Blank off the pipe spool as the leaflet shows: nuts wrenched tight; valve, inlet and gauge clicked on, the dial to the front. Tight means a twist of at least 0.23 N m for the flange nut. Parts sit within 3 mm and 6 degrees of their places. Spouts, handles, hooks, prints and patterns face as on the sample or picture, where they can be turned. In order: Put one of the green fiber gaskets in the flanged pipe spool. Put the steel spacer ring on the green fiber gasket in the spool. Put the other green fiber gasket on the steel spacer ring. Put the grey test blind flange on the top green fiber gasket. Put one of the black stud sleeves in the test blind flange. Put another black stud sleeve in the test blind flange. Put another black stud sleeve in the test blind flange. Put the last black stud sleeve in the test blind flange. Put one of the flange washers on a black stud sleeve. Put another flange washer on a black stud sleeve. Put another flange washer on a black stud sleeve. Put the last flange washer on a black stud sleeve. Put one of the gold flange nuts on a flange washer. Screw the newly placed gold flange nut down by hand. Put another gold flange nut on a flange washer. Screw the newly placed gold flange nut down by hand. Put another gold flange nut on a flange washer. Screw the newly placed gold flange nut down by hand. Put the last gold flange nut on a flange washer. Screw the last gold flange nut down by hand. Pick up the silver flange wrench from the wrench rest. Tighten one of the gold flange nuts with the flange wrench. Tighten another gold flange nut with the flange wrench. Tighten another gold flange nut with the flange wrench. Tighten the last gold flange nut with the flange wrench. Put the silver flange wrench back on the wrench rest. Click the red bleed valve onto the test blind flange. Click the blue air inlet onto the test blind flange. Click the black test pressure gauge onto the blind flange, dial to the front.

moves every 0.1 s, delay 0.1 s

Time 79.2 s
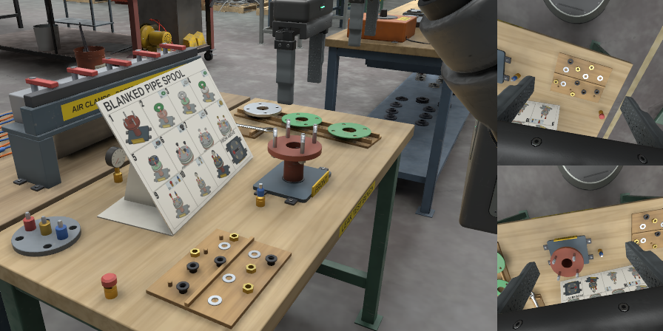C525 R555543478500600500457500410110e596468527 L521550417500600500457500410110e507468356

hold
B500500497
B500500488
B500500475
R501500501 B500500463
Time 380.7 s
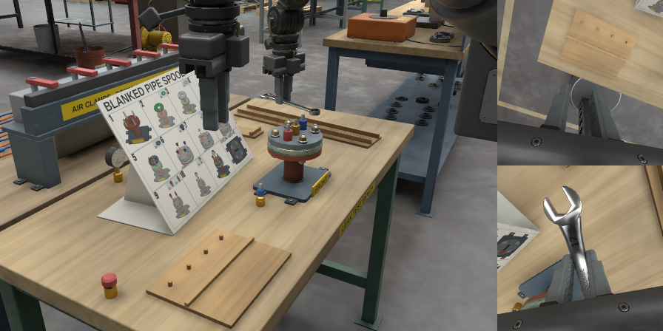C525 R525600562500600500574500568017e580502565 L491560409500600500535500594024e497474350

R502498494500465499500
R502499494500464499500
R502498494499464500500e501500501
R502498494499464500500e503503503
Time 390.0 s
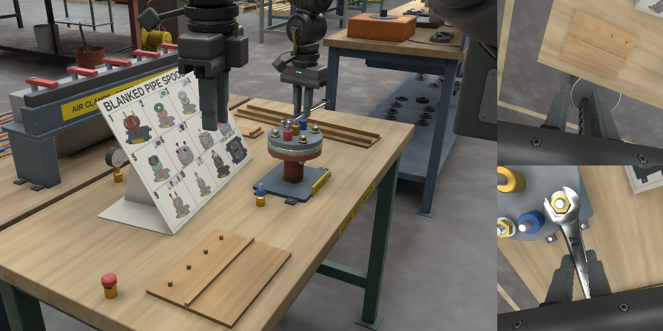C525 R536602540500600501422500562018e583504568 L490560409500600500535500594024e497474350

R501500502500495499500
R503500507500495499500
R506499513e506497504
R511499515500500500500e512496508
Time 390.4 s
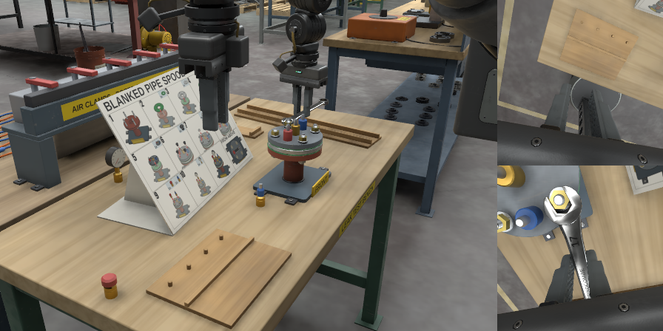C525 R536602542501600500419500559017e583504568 L490560409500600500535500594024e497474350

R517499513500504500500e515498510
R529500502500514500500e519500512
R537499489500523500500
R541499477500529500500
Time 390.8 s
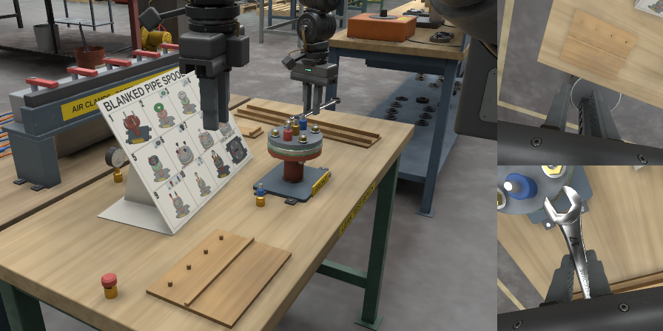C525 R545602545500600501428500569017e589503572 L491560409500600500535500594024e497474350

R540499469500531500500
R536499464500531500500
R531500463500529499500
R523500469499523499500e489501493
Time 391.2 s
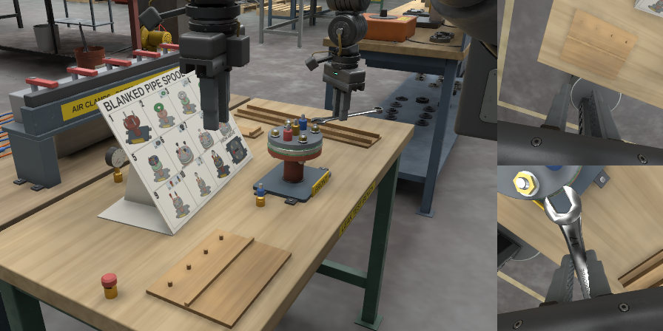C525 R561602533500600501463499593017e594505575 L491560409500600500535500594024e497474350

R514500477499516499500e488498492
R503499486500509500500e489498493
R493499492500503500500
R488500494
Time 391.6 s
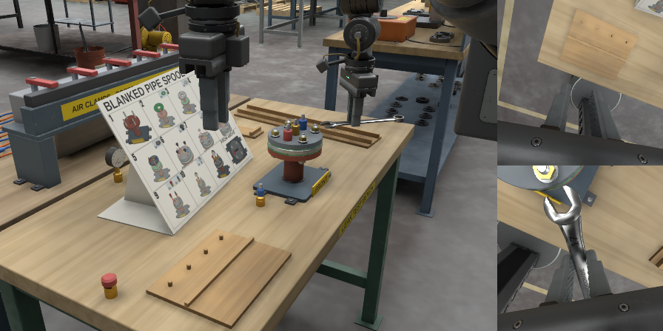C525 R565602524500600500482500598017e589505573 L491560409500600500535500594024e497474350

R487500494
R491499496
hold
hold
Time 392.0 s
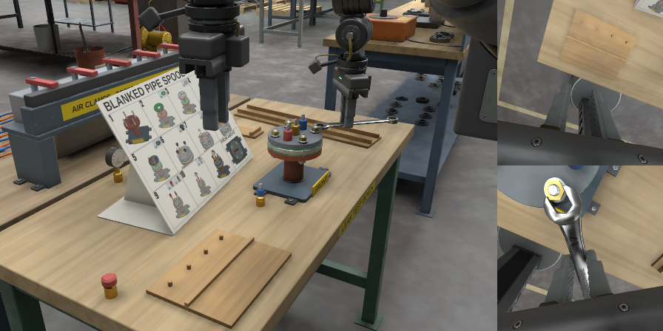C525 R561602523501600500483500598017e586505570 L491560409500600500535500594024e497474350

hold
R496500497
R493500494500501500500
R494499491500507500500
R499499489500514500500
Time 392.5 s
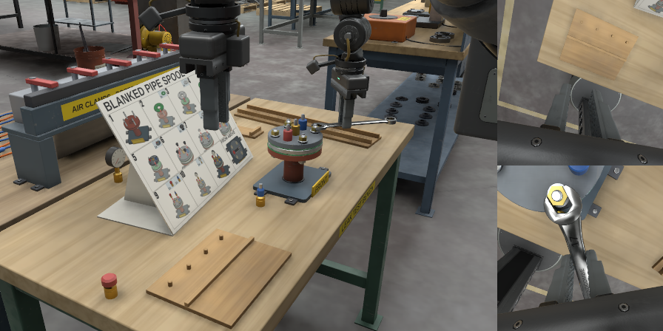C525 R559602522501600500483500599017e584505569 L491560409500600500535500594024e497474350

R501499487500519500500
R500499487499520500500
R499499487499519500500
R499499487499519500500
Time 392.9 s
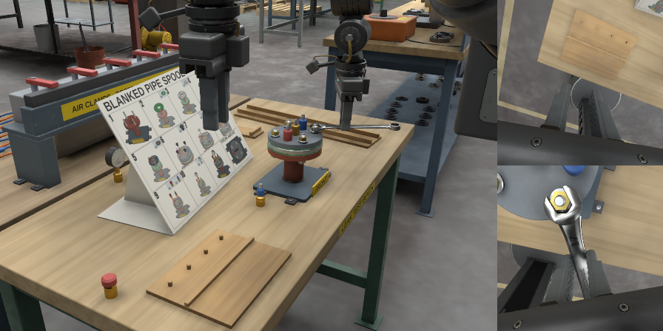C525 R559602517501600501508499600017e581506566 L491560409500600500535500594024e497474350

R498500487500520500500e490500492
R497500488500518500500e490499491
R498499492500511500500e494499495
Re498498499
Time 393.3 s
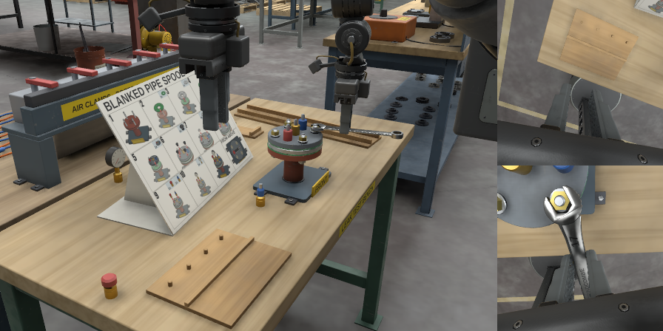C525 R558602513501600501535499594017e577506563 L491560409500600500535500594024e497474350

hold
hold
R500499499500500500500
hold
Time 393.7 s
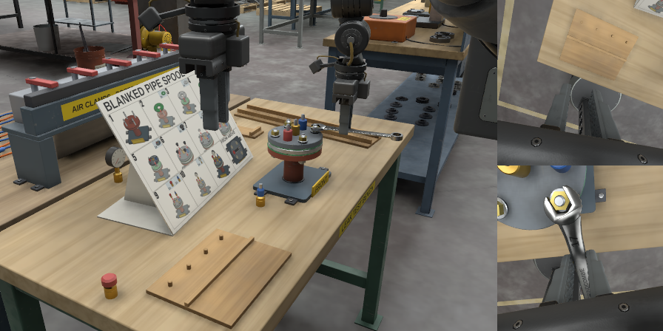C525 R558602512501600500539499592017e576506562 L491560409500600500535500594024e497474350

hold
R498499495500507500500
R497499491500514500500
R495499490500518500500
R494499490500518500500
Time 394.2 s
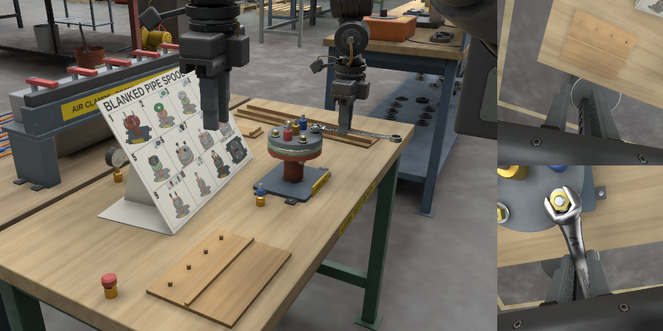C525 R557602510501600500548499588017e575506561 L491560409500600500535500594024e497474350

R494500490500518500500
R493500491500518501500
R493500491500518500500
R492499492500518500500
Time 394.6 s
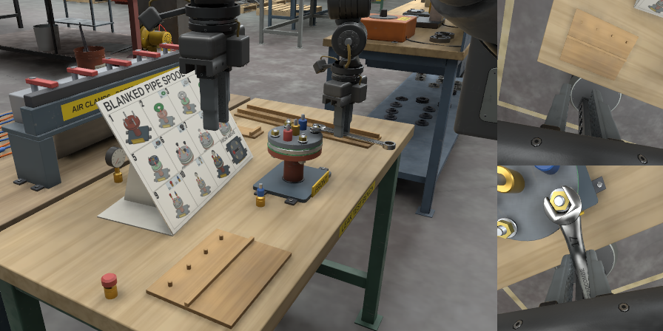C525 R555602507501600501568499573017e571507558 L491560409500600500535500594024e497474350

R495499494499512500500
hold
hold
hold
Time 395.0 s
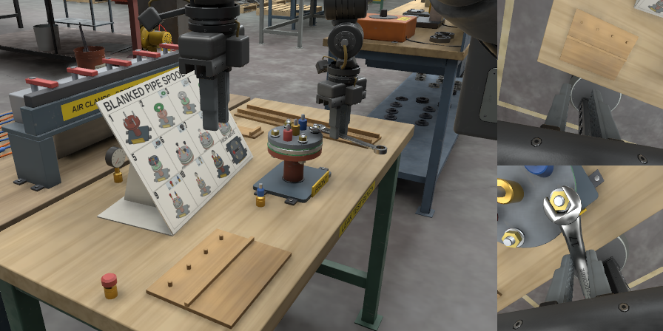C525 R553602505501600500579499561017e570507556 L491560409500600500535500594024e497474350

R501500500500498500500
R503500501500495500500
R507499498500495500500
R511499494
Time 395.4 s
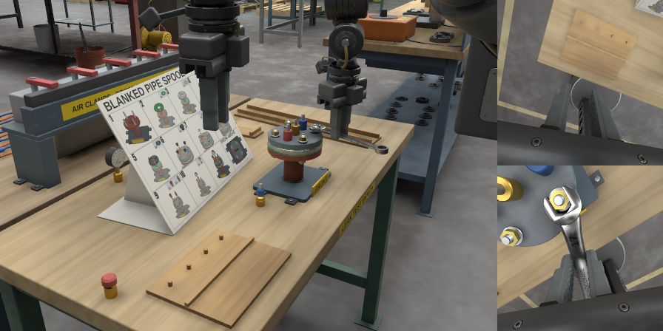C525 R554602505501600500577499564017e570508556 L491560409500600500535500594024e497474350

R512499489e495498495
R510500484500501500500e490498488
R499499476500504500500e484500482
R487499470499508500500e480502474
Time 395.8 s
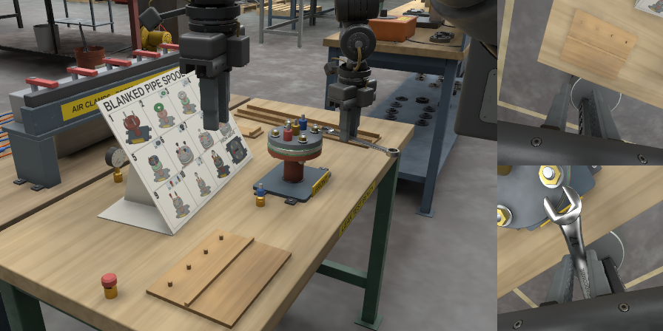C525 R558602500501600501577499564017e568507554 L491560409500600500535500594024e497474350

R480500466499510500500e478501470
R479500466500510500500
R483499471500508500500
R487499479500506500500
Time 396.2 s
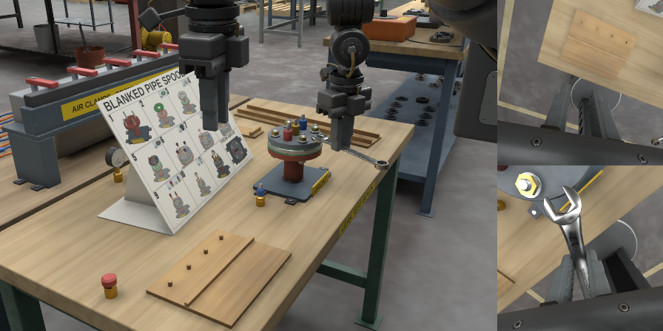C525 R550602486501600500585499553017e559508542 L490560409500600500535500594024e497474350

R490500493
R491500504
R491500510500501500500
R491499511
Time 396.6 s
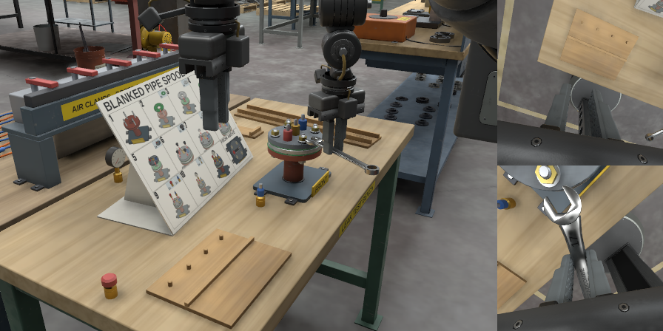C525 R546602483501600500587499550017e557508537 L491560409500600500535500594024e497474350

R494499508
R497499503500500501500
R500500500
hold
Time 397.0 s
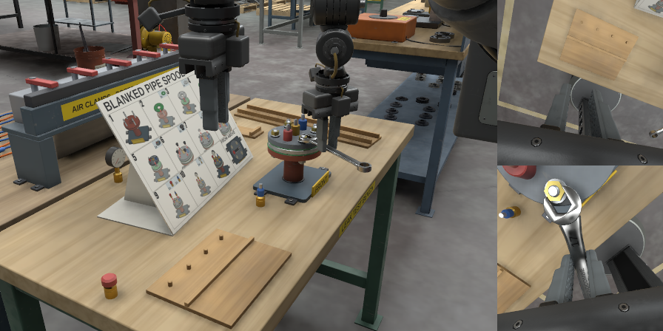C525 R544602486500600500587500549017e558508539 L491560409500600500535500594024e497474350

hold
R497499504
R494499506500501500500
R491499503500507500500
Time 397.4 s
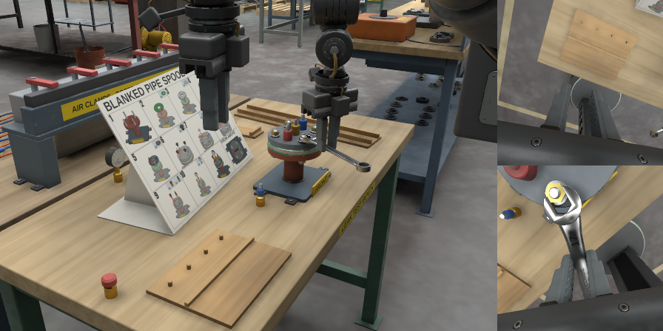C525 R543602487500600500587500549017e558508539 L491560409500600500535500594024e497474350

R490500498500515500500
R490500496500519500500e496500493
R489500497500519500500e496494492
R489500498500519500500e496490491
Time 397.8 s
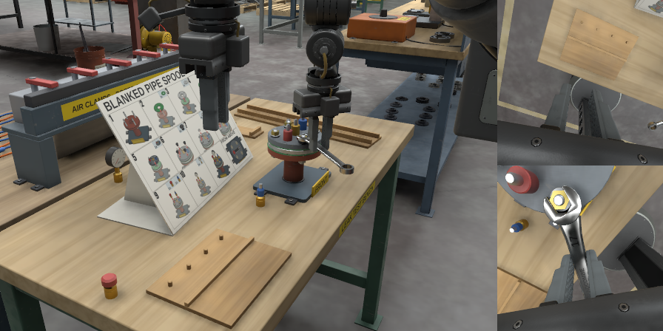C525 R539602486501600500595499530017e557508538 L491560409500600500535500594024e497474350

R489500498500519500500e497495494
R489500499500519500500e498498496
R489500500500519500500
R489499501500519500500
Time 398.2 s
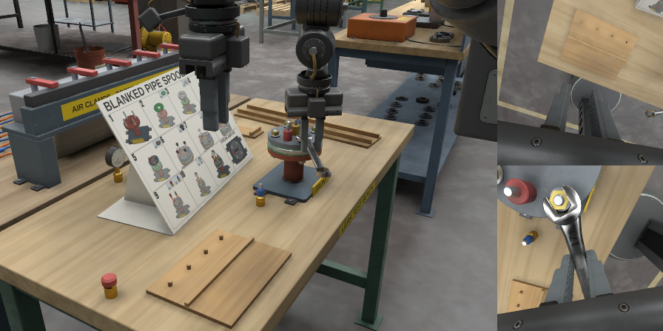C525 R534602485501600500600499504017e556506535 L491560409500600500535500594024e497474350

R489499502500520501500
R489500503500520501500
R489500504500520500500
R489500505500520500500
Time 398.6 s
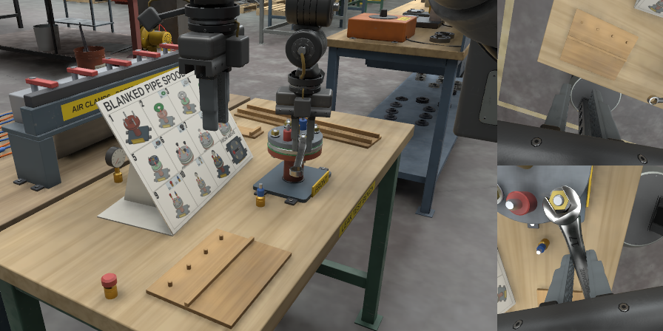C525 R530602485501600500597499477018e555508534 L491560409500600500535500594024e497474350

R490500505500520500500e499497498
R490500506501520500500e498491494
R491500507501520500500e499494497
R494500505501513500500e500498500
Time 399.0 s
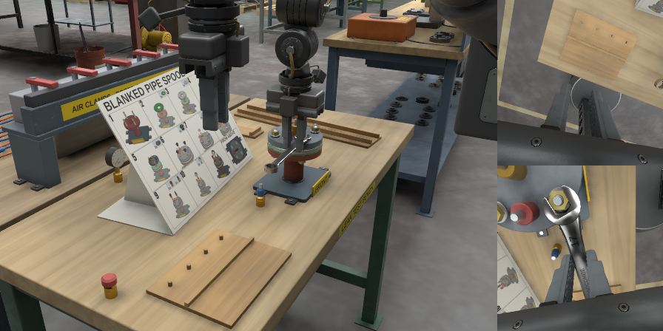C525 R525602486501600500588499452018e555507533 L491560409500600500535500594024e497474350

hold
hold
hold
hold
R502500501501498500500
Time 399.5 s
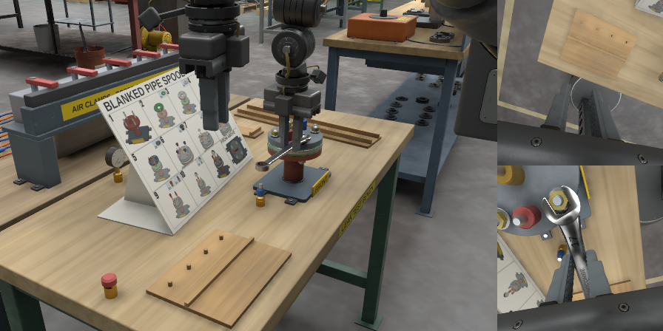C525 R524602487501600500584499445018e555507533 L491560409500600500535500594024e497474350

R504500499501495500500
R503499494500494500500
R499499487
R491499482
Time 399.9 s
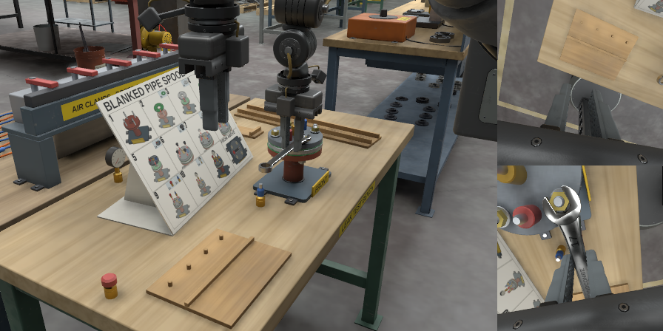C525 R525602486500600500587500450018e554506532 L491560409500600500535500594024e497474350

R482500482
R469499493
R461500507
R467500519
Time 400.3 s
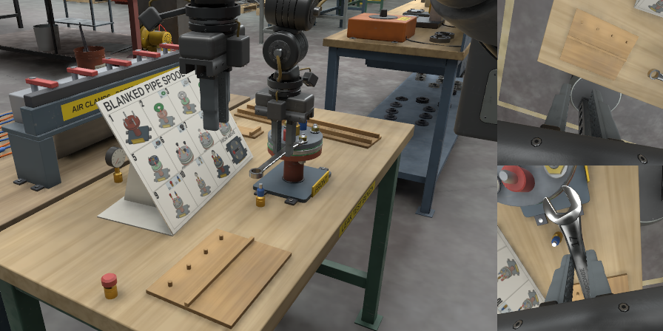C525 R518602480501600500587499450017e551507524 L491560408500600500535500594024e497474350

R480500524
R493499521
R501499515
R504499513e504494509
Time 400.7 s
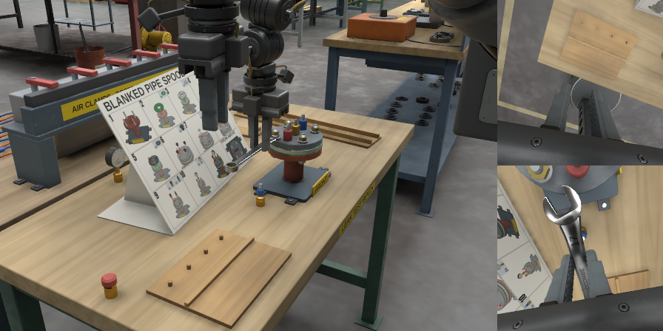C525 R508602488501600500587499450017e551508523 L490560409500600500535500594024e497474350

R504499513e504495509
R503499509
hold
hold
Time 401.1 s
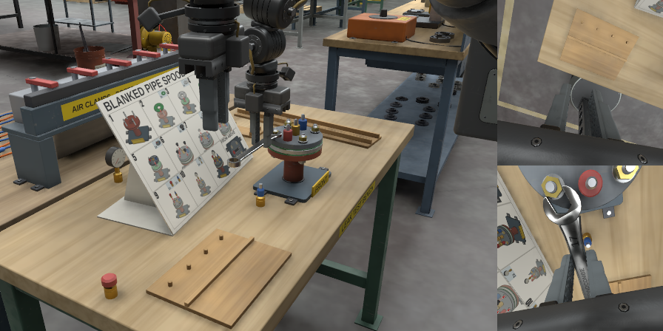C525 R509602492500600500587500451017e552506527 L490560408500600500535500594024e497474350

R502500503
hold
R503500506
R504500510
R503500507
R501501498
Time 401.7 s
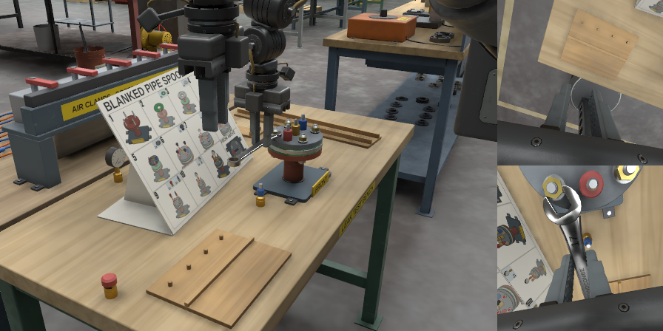C525 R509602492500600499587499451017e553507528 L490560408500600500535500594024e497474350

R499495492
R498484488
R498472494500501500500
R500465504500502500500
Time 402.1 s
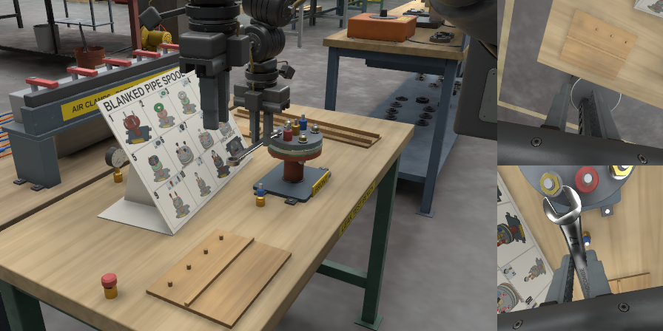C525 R508600491501600500587499450017e552505525 L491560409500600499535500594024e497474350

R503469521500506500500
R506481541500511500500
R509491553500514500500e519492535
R509495557500515500500e521495536
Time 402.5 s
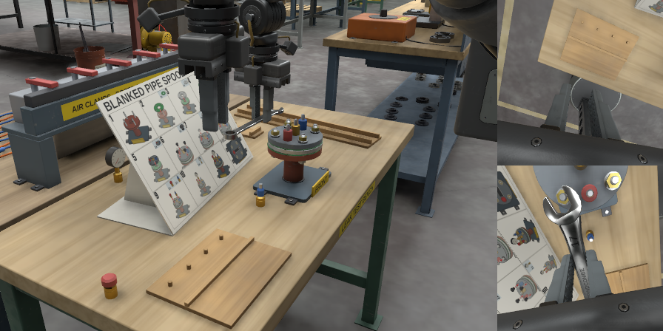C525 R509588498500600500582500443017e556498531 L491560408500600500535500594024e497474350

R507498545500512500500e516499527
R504504526500507500500e509504516
R502506511e503504506
R501504503500501500500
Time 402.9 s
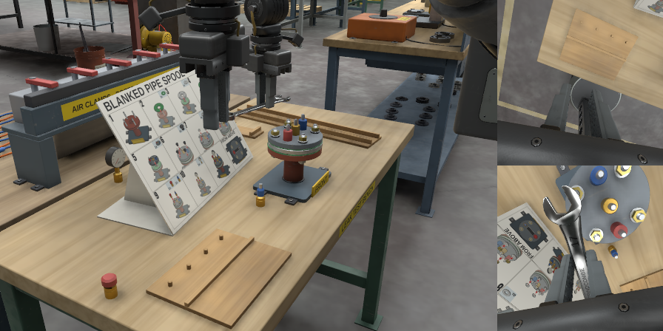C525 R511588516500600500572500430017e562497543 L491560409500600500535500594024e497474350

hold
hold
hold
R498497496
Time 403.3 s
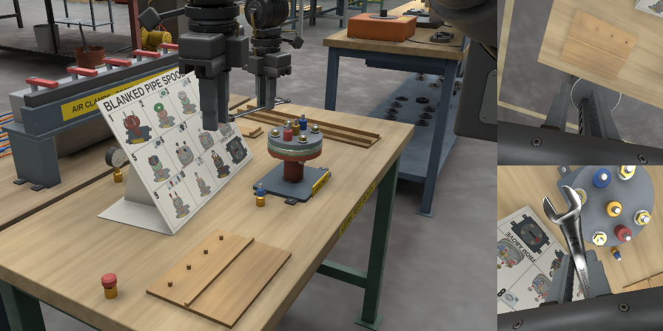C525 R512589517501600500571500430017e562498544 L491560409500600500535500594024e497474350

R495495491500501500500
R490501480
R486510469500502500500
R483517461500502500500
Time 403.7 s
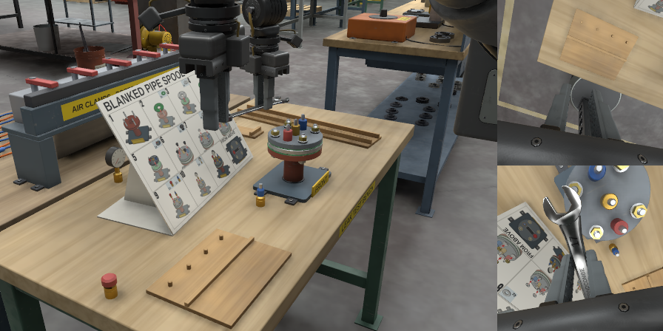C525 R510588513501600500570499429017e560498540 L491560409500600500535500594024e497474350

R482518460500502500500
R484518462500502500500
R487517468
R492518480500501501500
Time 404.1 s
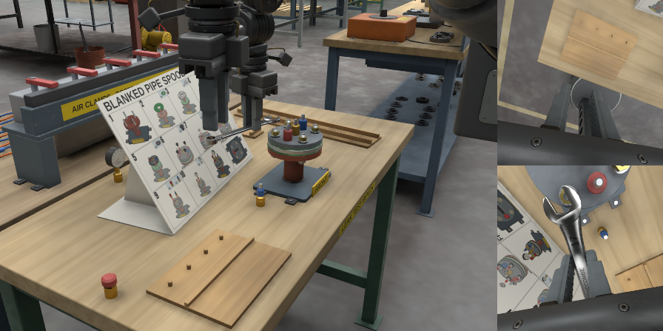C525 R503596497501600500568499427017e552505526 L490560409500600500535500594024e497474350

R497517493e496509490
R502511503e500503501
R506503509e503499508
R508499512e506499516
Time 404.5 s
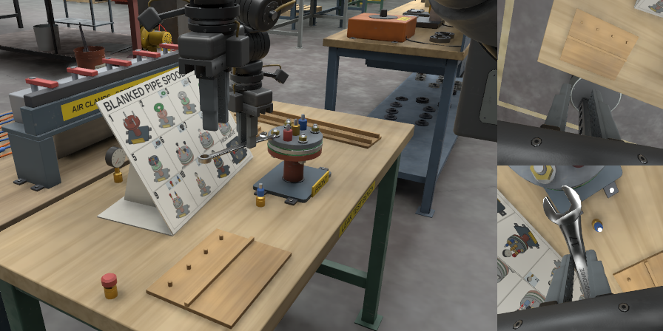C525 R501602492501600500568500426017e550509520 L491560409500600500535500594024e497474350

R509500512
R506498508
hold
hold
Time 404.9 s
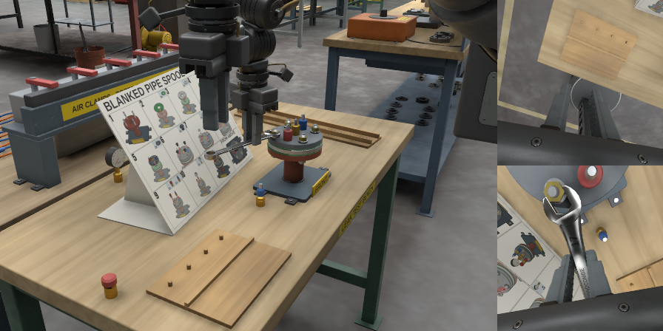C525 R504602497500600500568500426017e552509526 L491560409500600500535500594024e498474350

hold
R503500504
R505500508500502500500
R502499510500508500500
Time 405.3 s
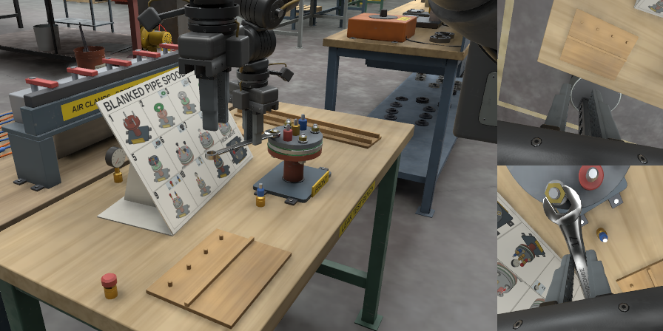C525 R504602497500600500568500427017e552509527 L490560409500600500535500594024e497474350

R497499509500515500500
R494499509500519500500
R495500510500519499500
R495499510500519500500
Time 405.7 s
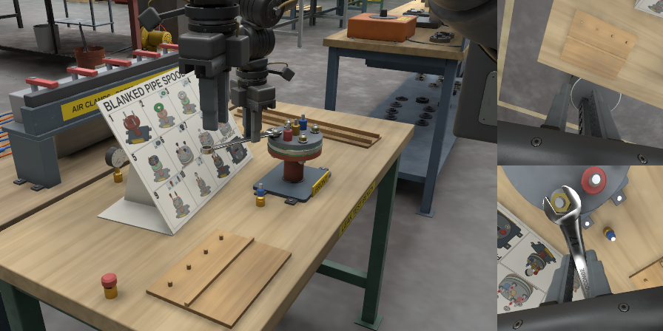C525 R503602501500600500554500416017e553510529 L490560409500600500535500594024e497474350

R496499510500519500500
R497499511500519500500
R497500511501519500500e500498501
R498499512501520500500e501494502
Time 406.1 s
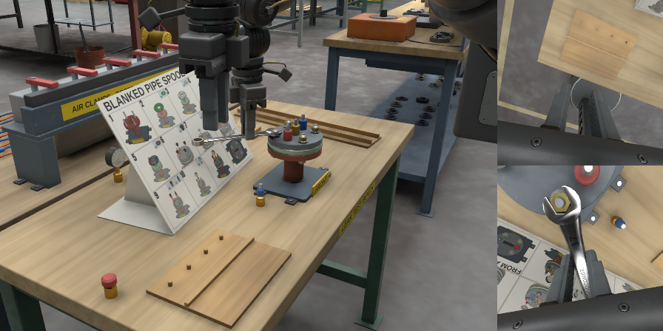C525 R501602505501600500530500405017e553513529 L491560409500600500535500594024e497474350

R499499511500518500500e501496501
R500499508500512500500
hold
hold
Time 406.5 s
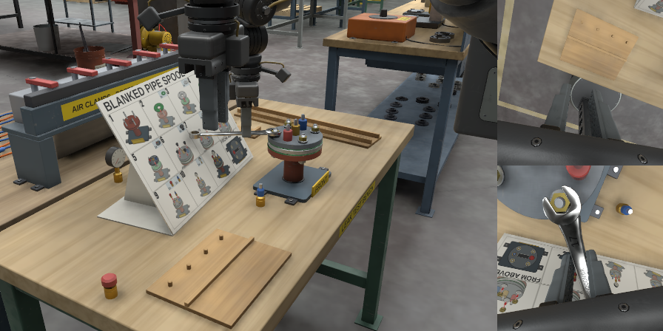C525 R500602509500600500507500400017e553511530 L490560409500600500535500594024e497473350

hold
hold
R501499499500497500500
R501498497500495500500
R501493497500495500500
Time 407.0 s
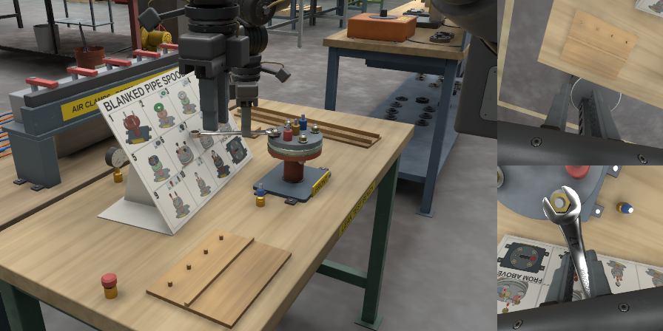C525 R500602509500600500507500400017e553511530 L491560409500600500535500594024e497474350

R501488498
R499484495500494500500
R498483490500489500500
R497486482501479500500
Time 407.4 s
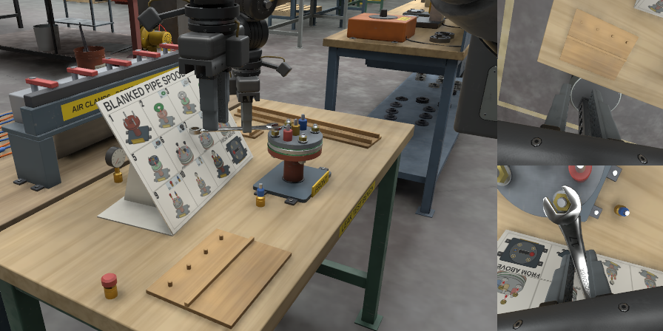C525 R500598508500600500514500401017e553509530 L491560409500600500535500594024e497474350

R498489476500471500500
R503491472500466500500
R508491474500465500500
R515491475500465500500e501482493
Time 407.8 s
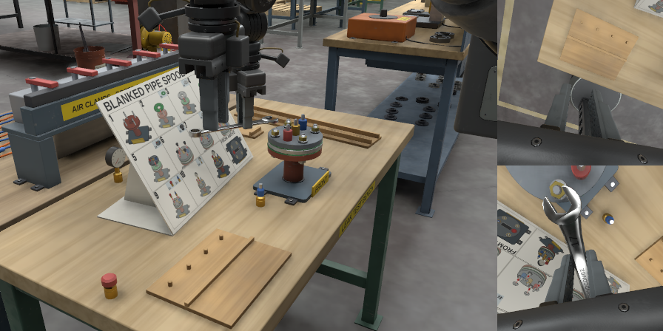C525 R500594499501600500549500413017e552504524 L490560409500600500535500594024e497474350

R519491478499466500500e503482498
R520496481499469500500e503486500
R518502484499473500500
R512514489500483500500
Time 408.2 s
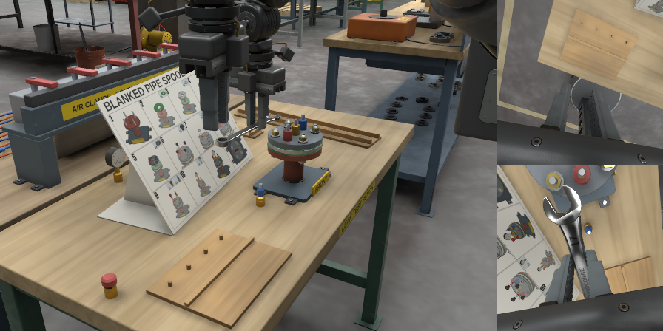C525 R507591490500600500584500446017e552497523 L491560409500600500535500594024e497474350

R505523495500493500500
R501527499500498500500
R500522501
R501513505
